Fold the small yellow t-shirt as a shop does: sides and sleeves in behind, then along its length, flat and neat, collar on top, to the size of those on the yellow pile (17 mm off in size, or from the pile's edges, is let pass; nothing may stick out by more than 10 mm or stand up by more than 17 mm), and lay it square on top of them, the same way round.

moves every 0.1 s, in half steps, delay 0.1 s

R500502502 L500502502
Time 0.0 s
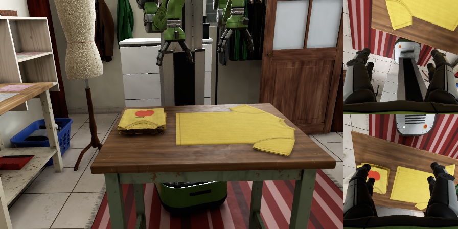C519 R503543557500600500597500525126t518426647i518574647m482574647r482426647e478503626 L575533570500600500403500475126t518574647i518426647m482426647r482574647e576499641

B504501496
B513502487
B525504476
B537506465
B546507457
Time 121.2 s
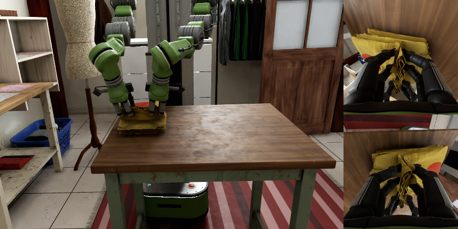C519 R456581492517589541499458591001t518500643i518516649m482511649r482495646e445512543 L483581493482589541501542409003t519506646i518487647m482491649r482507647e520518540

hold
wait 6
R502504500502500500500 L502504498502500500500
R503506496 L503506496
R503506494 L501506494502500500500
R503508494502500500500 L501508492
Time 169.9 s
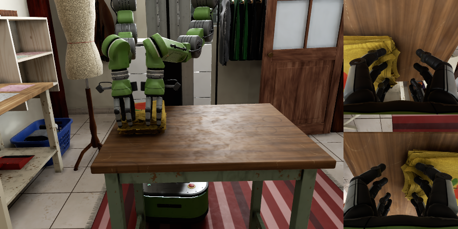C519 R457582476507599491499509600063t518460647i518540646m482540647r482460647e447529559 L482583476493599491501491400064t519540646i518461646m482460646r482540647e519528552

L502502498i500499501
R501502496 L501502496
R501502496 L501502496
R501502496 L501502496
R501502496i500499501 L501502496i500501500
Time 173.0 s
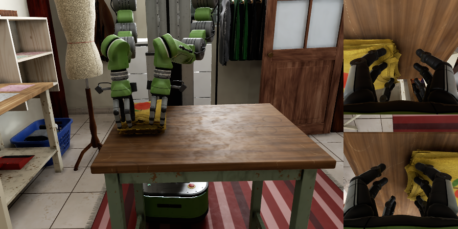C519 R457582474507599491499509600063t518460647i518540647m482540647r482460647e448527556 L485582477485598491501491400064t519540646i518461647m482460646r482540647e523531554

L503502496
L503502496i500499500
R502502500 L503502496
L503502496
L503502494
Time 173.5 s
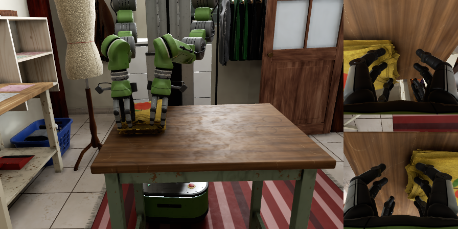C519 R458582473507599491499509600064t518460647i518540646m482540647r482460647e448527556 L485582476485598491501491400066t519540646i518459647m482460646r482540647e523530553

R502502500 L503502494i500501500
L501502496
R502502500 L501502496
hold
L502500498
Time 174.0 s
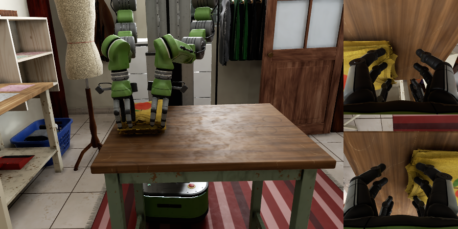C519 R458582473507599491499509600065t518460647i518541646m482540647r482460647e448527556 L486583475485598491501491400066t519540646i518459647m482460646r482540647e523530552

Li500502500
hold
L500502502i500501500
Ri500500501
Ri500499501
L500500502500500502500
Ri500499500 L502494502499500506500
L502486502500500510500
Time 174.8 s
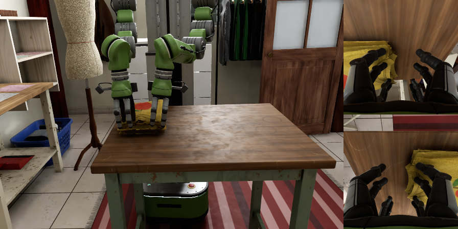C519 R458582473507599491498509600064t518460647i518541647m482540647r482460647e448527555 L486582474484598491501491400064t519540646i518460647m482460646r482540647e524530552

L502484502501500508500
L499486504
L497492510
L496498514
Ri500499500 L496506514
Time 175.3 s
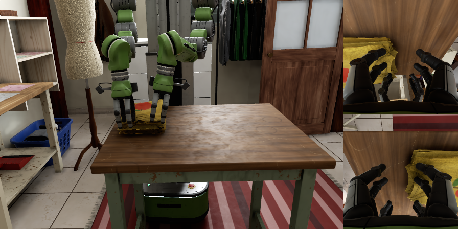C519 R458582473507599492499509600064t518460647i518541647m482540647r482460647e448527555 L485579476479597491501491400064t519540646i518460647m482460646r482540647e525530554

L496512512
Ri500499499 L499514508
L499516504
L500516502
Ri500499500 L500514502
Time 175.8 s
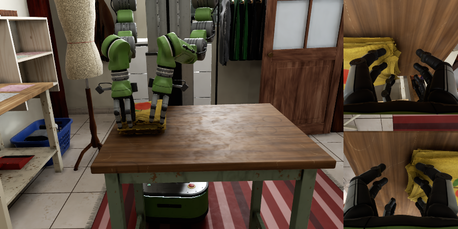C519 R458582473507599491499509600064t518460647i518540646m482540647r482460647e448527555 L485581477480597491501491400064t519540646i518460647m482460646r482540647e525531555

hold
L502508502i500499500
L502508500
Ri500499501
L502506498i500499501
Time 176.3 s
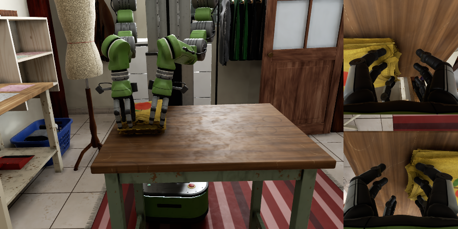C519 R458582473507599491499509600064t518460647i518540646m482540647r482460647e448527555 L485583477479598492502492400064t519540646i518461646m482460646r482540647e525532555

L503506496
L503506496
L503506494
L505508495
L505508495i500502501
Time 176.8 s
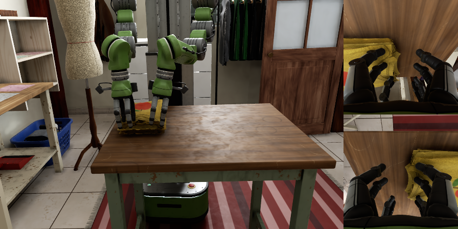C519 R458582473507599491499509600064t518460647i518540647m482540647r482460647e448527555 L485582476480598492502492400067t519540646i518458647m482460646r482540647e524531553

Ri500499500 L505506495i500504501
L503506494
L503508494i500506500
Li500507500
L505508497i500508500
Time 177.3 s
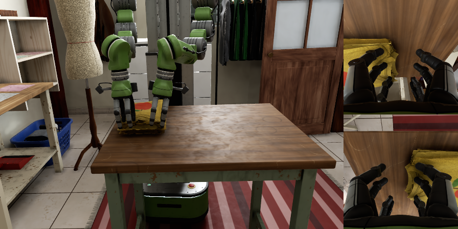C519 R458582473507599491499509600063t518460647i518540647m482540647r482460647e448527555 L485583475480598492502492400070t519540646i518455647m482460646r482540647e524530552

Li500509500
Li500509500
Li500510500
hold
Li500509500
Li500509500
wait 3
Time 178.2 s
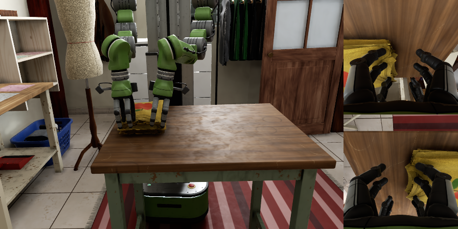C519 R458582473507599491499509600063t518460647i518540647m482540647r482460647e448527555 L485583474480598492502492400062t519540646i518462646m482460646r482540647e524530552

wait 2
L500506500i500506499
Ri500500499
Li500505500
Li500503500
hold
Ri500500501 Li500502500
hold
R500496500t500494500i500506501m500506500r500495500 L502500500t500505500i500495501m500495500r500506500
R500486498t500489500i500513500m500511500r500489500 L502490498t500511500i500487501m500489500r500511500
R500476498t500484500i500520499m500516500r500484500 L500478498t500515500i500479500m500484500r500516500
R500468498t500483500i500520499m500518500r500482500 L500468498t500517500i500473499m500482500r500518500
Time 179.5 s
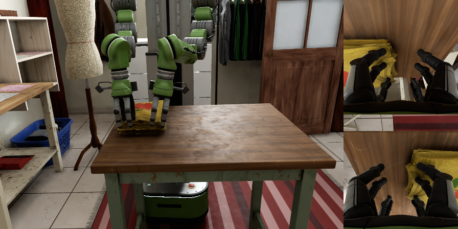C519 R458580473507599491499509600079t518453647i518548647m482547647r482453647e448526555 L486581474480598492502492400077t519548647i518455647m482453647r482547647e524529552

R500460500t500485500i500517500m500518500r500482500 L500460500t500517500i500479499m500482500r500518500
R501454504t500482499i500515500m500518499r500482499 L499454504t500518500i500483500m500482500r500518500
R500450512498500500500t500489500i500510500m500513499r500487499 L500448512498500500500t500511500i500491500m500487500r500513500
R501448522496500499500t500493500r500493500 L501444522494502499500t500506500
R501448535494500497500t500497500 L501442533494502499500t500502500m500498500r500502500
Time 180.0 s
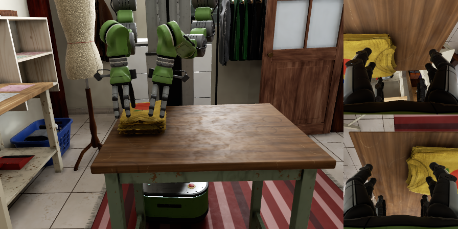C519 R458569473507599490499510600126t518428647i518572646m482572647r482428646e448523555 L486570474479597491502491400126t519572647i518427647m482428647r482572647e524527552

R501448545492500497500 L499442544494500499500
R500448551494500499500 L500444553492500499500
R499450557494500499500 L499450559494502499500
R498454564494500497500t500501500 L500454565494502499500
R499458573494500497500 L499456573494500499500
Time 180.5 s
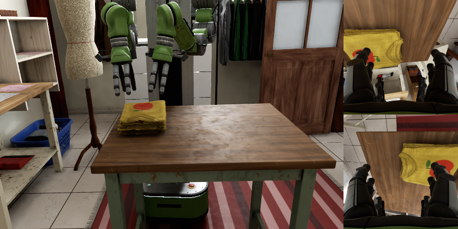C519 R458554485509598483499517599126t518425647i518574646m482574646r482426647e447523567 L486554486480597484501483401126t519574647i518426647m482426647r482574647e526527562

R498460577494500497500 L498460577494500499500
R498464579494500497500 L498464579494502499500
R498472579496500499500 L500472579494502497500
R500478581496500499500 L500478577494500497500
R500482583494500497500 L498482577496500499500
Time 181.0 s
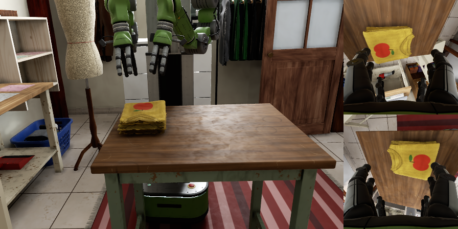C519 R458542507511596476500524597126t518426647i518574646m482574646r482426647e445524590 L486542508480595476500476403126t519574647i518426647m482426647r482574647e531527581

R499486585494500497500 L498484579496502499500
R500488583496500499500 L500488579494502499500
R500490581496500499500 L500490577494500499500
R501492575494500497500 L499492571494500497500
R500494565494500497500 L499494561494502497500
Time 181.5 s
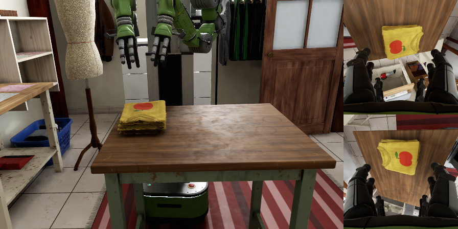C519 R458538527513595470501530595126t518426647i518574646m482574646r482426647e444526607 L486538527480594471500470405126t519574647i518426647m482426647r482574647e536528593

R500496555494500497500 L500496553494502499500
R499500546496500499500 L499498544494500499500
R500500540496500499500 L500498538494500499500
R501500536494500497500 L501498535494500499500
R501500533494500497500 L501498533494500499500
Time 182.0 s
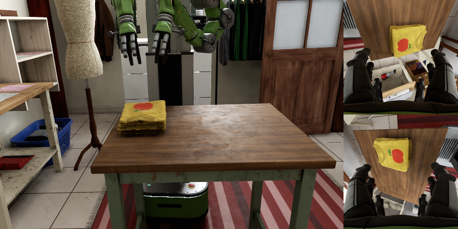C519 R458535541515592464502536593126t518426647i518574646m482574646r482426647e442529622 L486535540481592464499463407126t519574647i518426647m482426647r482574647e543529601

R501500531494500499500 L499500530494502499500
R500500524496500499500 L500500524496502499500
R502502516 L502502516
R500504510 L500502510
Re503506494
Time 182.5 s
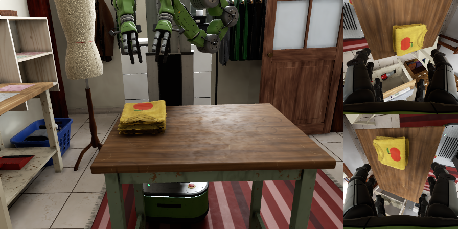C519 R458534548516590459502541591126t518426647i518574646m482574646r482426647e441531630 L487534547481590460498459409126t519574647i518426647m482426647r482574647e547530604

hold
hold
hold
hold
R501504494502500500500t500503500i500497500m500496500r500503500 L501504494502498498500t500497500i500503500m500503500r500497500
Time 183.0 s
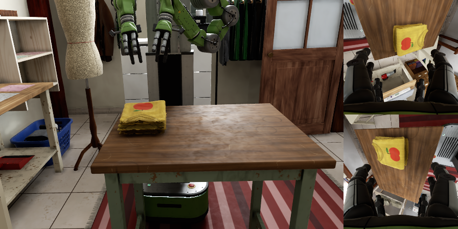C519 R458534549516590460502540591126t518426647i518574646m482574646r482426647e441532629 L487534548481590461498460409126t519574647i518426647m482426647r482574647e548529604

R502506488506500503500t500508500i500491500m500491500r500508500 L500508488505498497500t500491500i500508500m500508500r500491500
R500510484508500503500t500512500i500488500m500488500r500511500 L501512482507498497500t500488500i500512500m500511500r500489500
R501514480508500501500t500510500i500488500m500488500r500511500 L499514478509498497500t500490499i500511499m500511499r500490499
R499516478506500503500t500508500i500488500m500488500r500510499 L499516478509498497500t500492499i500511499m500510499r500490499
R500518476506500503500t500506500i500488500m500488500r500510499 L499518478506500499500t500494500i500511500m500511500r500490500
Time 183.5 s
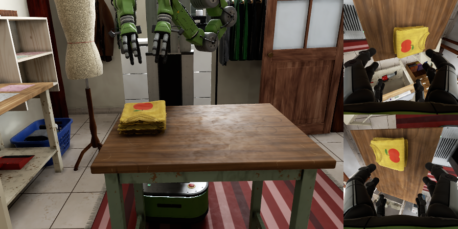C519 R458537544514593466501535594102t518440647i518558647m482558647r482441647e442529624 L486537543485593466499466406103t519560646i518441646m482441647r482560647e544527601

R500522472506500503500t500505500i500488500m500488500r500511500 L500522474506500499500t500495500i500512500m500512500r500488500
R499526467506500503500t500506500i500488500m500488500r500512500 L497526467507498497500t500494500i500513500m500512500r500488500
R498532461506500503500t500507500i500489500m500489500r500512500 L496532463507498497500t500493500i500512500m500512500r500489500
R496538457508500501500t500508500i500495500m500495500r500505500 L494538461507498497500t500492500i500505500m500505500r500495500
R496542457508500501500t500509500i500496500m500496500r500505500 L492544458506498499500t500492500i500504500m500505500r500495500
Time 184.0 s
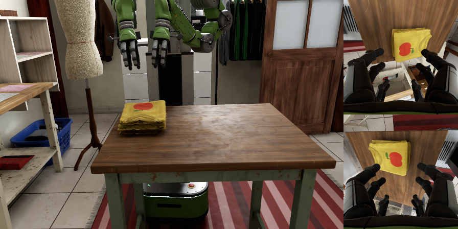C519 R458543536512595471500529596077t518449647i518543647m482543647r482456647e443530617 L486543535487595472499472404078t519551646i518457646m482456647r482545647e539528598

R498544457506500503500t500509500 L494544459506498499500t500491500m500503500r500496500
R498546461506500503500t500501500i500493500m500493500r500507500 L496544463507498497500t500500501i500506500m500506500r500495500e487498478
R499544467506500503500t500511498i500478496m500478496r500523496 L497544469507498497500t500489500i500521497m500522497r500479497
R500544474506500503500t500503500i500501500m500501500r500501500 L498544473506498499500t500497500i500500501m500501500r500499500
R501544478506500503500t500502500 L500546476506498499500t500487498i500511498m500512498r500487498
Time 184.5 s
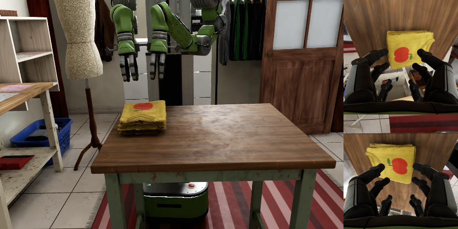C519 R457555525510597479500521598052t518461646i518529645m482529645r482470645e444533606 L484555525490597479500479402055t519540647i518469646m482469646r482532646e534531591

R501544480506500503500m500512502 L501544478506498499500t500502500i500490501m500489501r500509501
R501544480506498503500i500505500 L501544482506498499500
R500542484506500503500r500498500 L500544486507500497500
R500540488506500503500 L500542488505500497500
R501538492 L500538490i500498500r500502500
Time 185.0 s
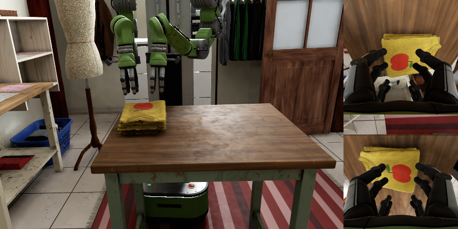C519 R456567519507599485499515599064t518460647i518540646m482540647r482461647e445536599 L484567519493599486501486401063t519540647i518461647m482461647r482539647e531534586

R501536494 L501536494
R501532496 L501532496
R500528498 L500530498
R500526500 L502526500
R500524500 L500524502
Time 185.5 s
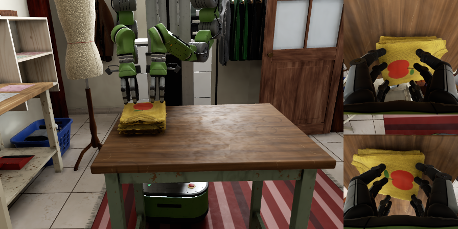C519 R456575518507599486499514599064t518460647i518540646m482540647r482461647e445540598 L484575518493599486501486401064t519540647i518460647m482460647r482540647e531538586

R502522502 L500522500500500500500
R502520502 L500518500
R500518502 L502518502
R500516502 L502516502
R500514502 L502514502
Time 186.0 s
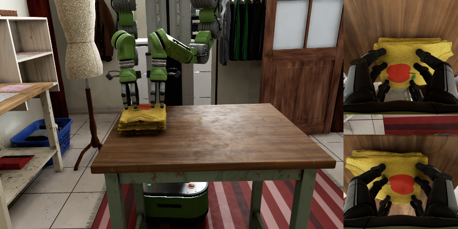C519 R456580518507599486499514599064t518460647i518540646m482540647r482461647e445542599 L484580518493599486501486401064t519540647i518460646m482460647r482540647e532540586

R500512502 L500512502
R502508500 L500510502
R502506500
hold
R500506500i500500501m500500499
Li500499501
Li500498501
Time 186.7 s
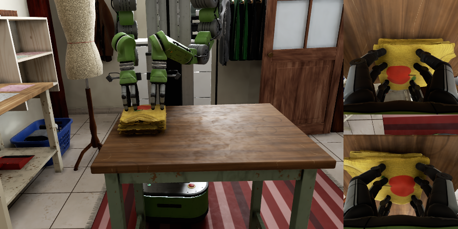C519 R456582518507599486499514599064t518460647i518540646m482540646r482461647e445543599 L484582518493599486501486401064t519540647i518461647m482460646r482540647e532541586

Ri500499501m500499500
R500504502
R500502502 L500502502i500498500
R500498500 L500498502
R502496500 L502496502
R502492502 L502494502i500498500
R500490502 L500490502
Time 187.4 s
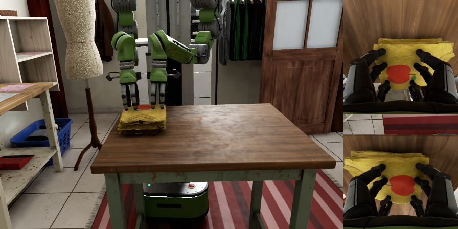C519 R456580518507599486499514599064t518460647i518540647m482540646r482461647e445542599 L484581518493599486501486401065t519540647i518460647m482460646r482540647e532540586

R500490502 L500488502i500499500
R502488502i500500499 L500488500i500501500
R502484502 L500486500
R500482500 L500482500
R500480500 L502478502
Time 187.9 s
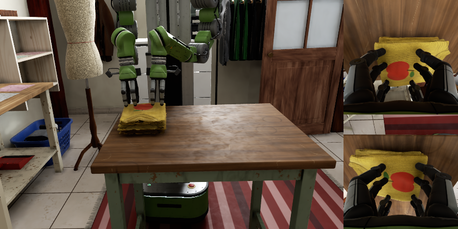C519 R456576518507599486499514599063t518460647i518540646m482540646r482461647e445541599 L484576517493599486501486401065t519540647i518460647m482460647r482540647e531539586

R502476502 L502474502
R502474502 L500474502
R502474502 L500474502
R500478502 L500478502
R500484502 L500484502
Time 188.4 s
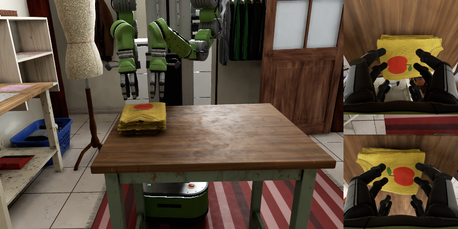C519 R456569518507599486499514599064t518460647i518540646m482540646r482461647e445538597 L484569518493599486501486401065t519540647i518460647m482460647r482540647e531536585

R500490502 L500490500
R502496500
L502500502
L502502502
hold
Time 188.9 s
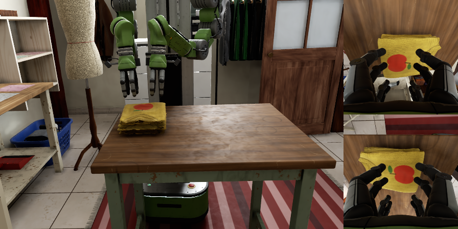C519 R456567517507599486499514599064t518460647i518540646m482540646r482461647e445537597 L484567518493599486501486401065t519540647i518460647m482460647r482540647e530535584

R499498504t500496500i500504500m500505500r500495500 L500498502t500504500i500496500m500496500r500505500
R501488506498500500500t500490500i500510500m500510500r500490500 L501488506498500502500t500510500i500490500m500490500r500510500
R501478508496500499500t500485500i500515500m500515500r500485500 L502478510496500501500t500515500i500485500m500485500r500515500
R502474512494500497500t500483500i500518500m500517500r500482500 L502474512496500501500t500517500i500482500m500482500r500518500
R501474518494500497500t500481500i500518500m500518500r500482500 L502474516493502503500t500517500i500482500m500482500r500518500
R501474520494500497500t500482500i500518500m500519500r500482500 L503472519493502503500t500518500i500482500m500482500r500518500
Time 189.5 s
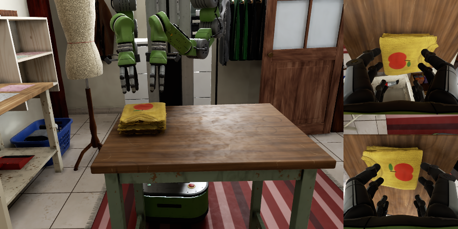C519 R457562519508598483499517598098t518442647i518557647m482556647r482443647e445535600 L484562519492598483501483401099t519558647i518443647m482443647r482557647e532534587

R503472523492500497500t500489501i500514500m500515500r500486500 L503472523494502501500i500486500m500486500r500514500
R502470527492500499500t500493500 L502472527494502501500t500507499i500492499
R502472529494500499500t500496499 L504470529491502503500
R501472531492500497500t500499499 L503470531491502503500
R501470533492500497500 L503472531493502503500t500501500
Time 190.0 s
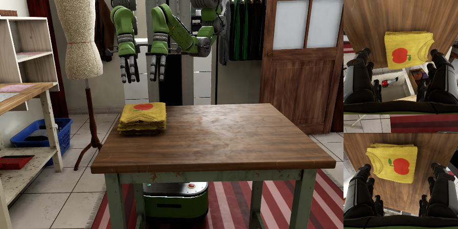C519 R457554526510597476499524597126t518426647i518574647m482574647r482426647e444534607 L485553526489596476499476403126t519573647i518426647m482426647r482574647e535532593

R501470535492500497500 L503470533493502503500
R503472537492500497500 L503472535491502503500
R503474537492502497500 L503472537491502503500
R503474537492502497500 L504474537493502503500
R503476537494500497500 L503474537493502503500
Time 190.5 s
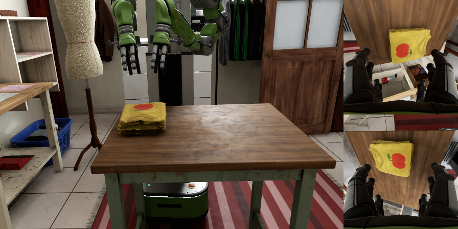C519 R457545534513594469501531595126t518427647i518574647m482574647r482426647e443533615 L485545534486594469499469405126t519574647i518426646m482426647r482574647e539531598

R503476537494498497500 L503476535494500501500
R501478535494500497500 L503478533494500501500
R501480533494500497500 L501480533494502501500
R501484531494500499500 L501482531494502501500
R502484529494500499500e495486532 L502484527495502503500
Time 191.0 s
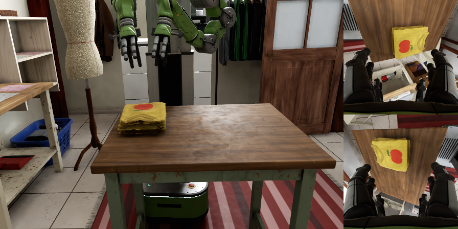C519 R458537544515591462502538592126t518427647i518574647m482574647r482426647e442532626 L486537544483591463498462407126t519574647i518426646m482426647r482574647e546529603

R500488526496500497500 L503486523496502501500
R501492520498500498500 L503490519e508492501
R500498510 L502498510498500500500
hold
hold
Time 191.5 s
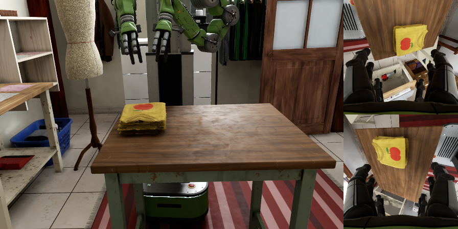C519 R458534549516590459502541591126t518427647i518574647m482574647r482426647e441531631 L487534548482590460498459409126t519574647i518426646m482426647r482574647e548529604

hold
hold
L500502500
hold
hold
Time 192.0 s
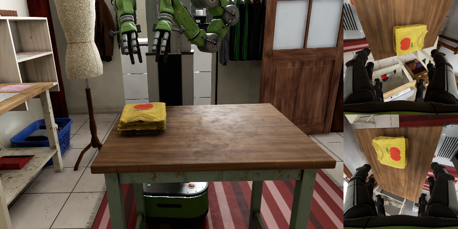C519 R458534549516590460502540591126t518427647i518574647m482574647r482426647e441531631 L487534548482590460498459409126t519574647i518426646m482426647r482574647e548529604

hold
hold
hold
hold
hold
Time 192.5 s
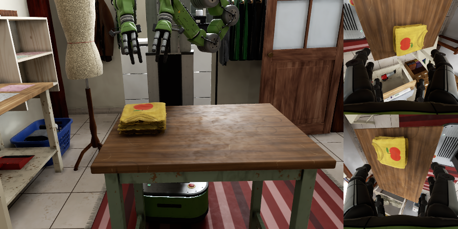C519 R458534549516590460502540591126t518427647i518574647m482574647r482426647e441531631 L487534548482590460498459409126t519574647i518426646m482426647r482574647e548529604

done
